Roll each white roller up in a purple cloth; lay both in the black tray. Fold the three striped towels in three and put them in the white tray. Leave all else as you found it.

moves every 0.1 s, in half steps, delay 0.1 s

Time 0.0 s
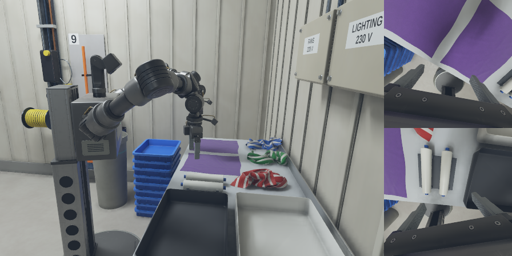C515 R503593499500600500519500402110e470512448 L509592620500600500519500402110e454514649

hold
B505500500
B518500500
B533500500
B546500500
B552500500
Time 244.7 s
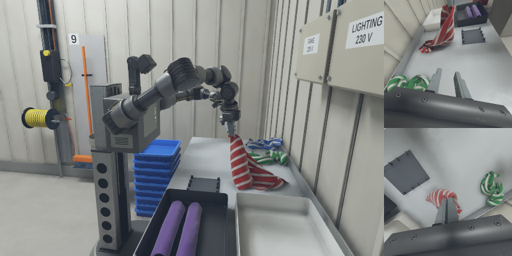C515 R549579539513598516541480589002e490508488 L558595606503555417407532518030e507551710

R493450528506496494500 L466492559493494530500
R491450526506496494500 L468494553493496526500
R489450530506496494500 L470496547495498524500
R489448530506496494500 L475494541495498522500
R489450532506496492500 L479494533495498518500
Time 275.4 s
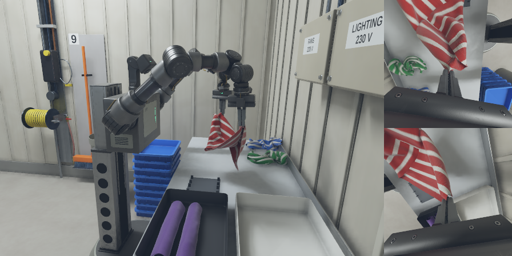C515 R554563507507600499593493465003e485498498 L545566591500600500412500547003e503491641

R496498552500512500500e499494522 L537490577500510498500
R498498558502514500500e499490528 L537492583500510498500
R498496562502514500500 L535490587500512500500
R496498562502514500500 L535490587500512500500
R498498560502512500500 L533492585502510500500
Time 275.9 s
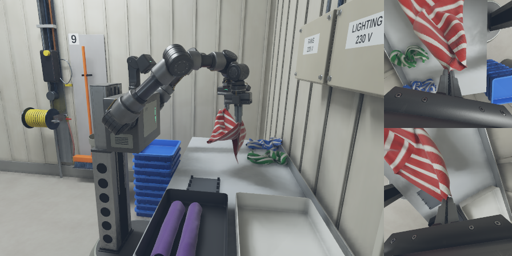C515 R553562522507600499589493454003e485496506 L554563612500600499417500556003e502490652

R500500556502512500500e503500534 L531494577502508500500
R500500554500510500500e499496538 L530494571502508498500
R498498546500510500500e499496534 L524496563500508498500
R499498540 L518496555500506500500
R499498530502504500500 L515498541
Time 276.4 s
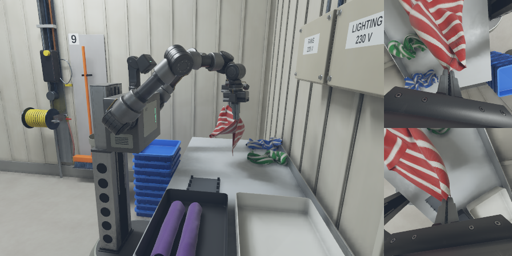C515 R553562535507600499584494446003e486496514 L561562630500600499421500561003e501491658

R501500518502504500500 L511498524502502500500
hold
L500498502
R498498500
hold
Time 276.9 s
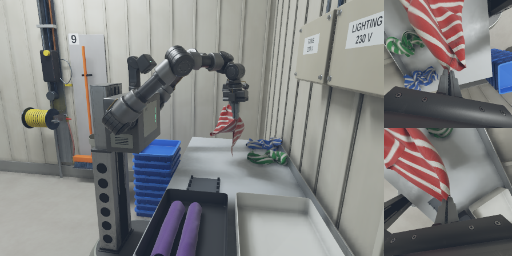C515 R553562537507600500583494445003e486496516 L562562633500600500422500562003e501491658

hold
hold
hold
hold
hold
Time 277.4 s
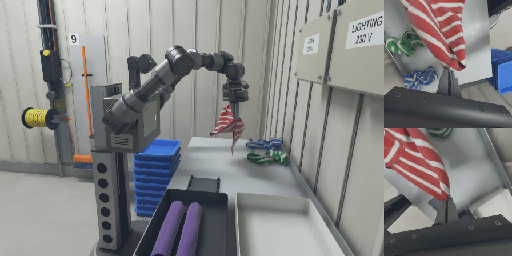C515 R553562537507600500583494445003e486496516 L562562633500600500422500562003e501491658

hold
R502506502 L500506502
R506512504 L500512504
R510520506 L502520506
R512528508 L502528508
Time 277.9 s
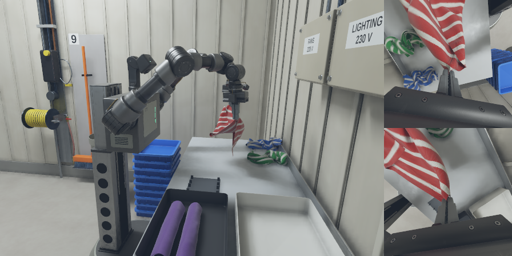C515 R554564538507600500583494445003e487498516 L562564634500600500422500562003e502492660

R514534508 L502534510
R514538510 L502536512
R512538510 L502538512e517526531
R508536506 L500538510e519530533
R498534504 L494536508e513526532
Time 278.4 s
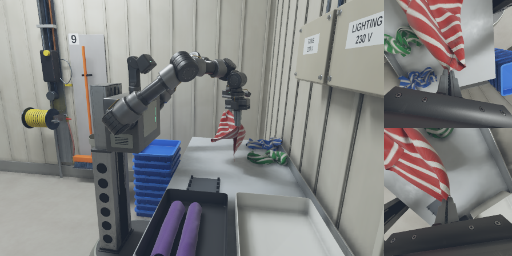C515 R557573540507600500583494445003e492503516 L563573637500600500422500562003e506497667

R488534502 L484534507
R474534503 L470532507
R464532505500500500500 L458532509
R454534506500500502500 L450534510
R450534508 L444536512
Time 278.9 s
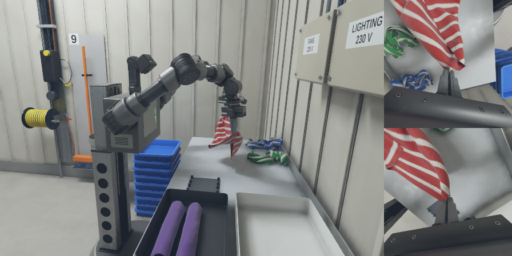C515 R550582541506600499583494445003e493505507 L555582639500600500422500562003e505501677

R446536508500500504500 L440536512
R444536508 L438536510
R442538508e499506468 L440538512e485512541
R446538506502500504500e499508472 L444538510e489514536
R448538506 L448538510e499530540
